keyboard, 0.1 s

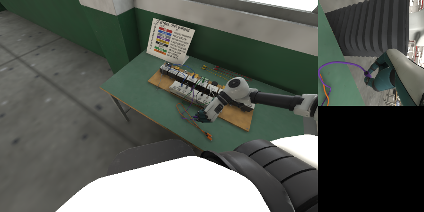R 207 519 245, -58 79 20, -32 1 -95, 2, tips 15 35 125, 15 60 126, 7 45 64, -10 43 56, -21 42 51. Base. Head -12 57. Camera 689, 0 86 52, 100 0 0

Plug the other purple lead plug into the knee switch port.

> d6 r2 w7 i2 q2 l2 x2
